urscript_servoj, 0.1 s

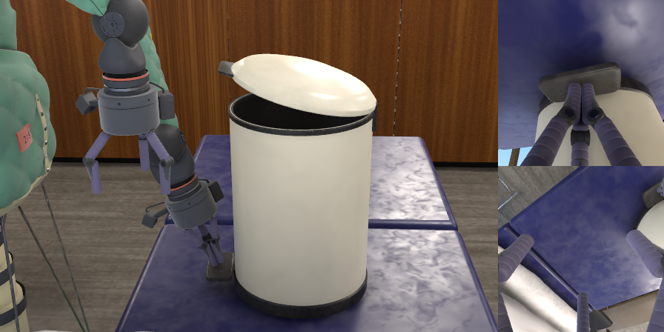R joints 22 25 15 96 -29 41 0, 492 -381 293, 0 0 -100, 0 100 0, 102. L joints -29 82 21 55 -67 30 105, 572 -176 52, 35 2 -94, -30 95 -9, 2. Torso joints 243. Camera 754 -1287 705, -10 92 -38, 100 9 -3
servoj([0.3824, 0.4300, 0.2578, 1.6734, -0.5088, 0.7102, -0.0046]) # right
rq_move(0) # right
servoj([-0.5064, 1.4364, 0.3612, 0.9650, -1.1722, 0.5309, 1.8391]) # left
rq_move(250) # left
set_torso([0.243])

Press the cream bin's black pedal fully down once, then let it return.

servoj([0.3824, 0.4355, 0.2554, 1.6669, -0.5059, 0.7149, -0.0076]) # right
servoj([-0.4925, 1.5018, 0.3511, 0.9126, -1.1819, 0.5287, 1.8346]) # left
rq_move(255) # left
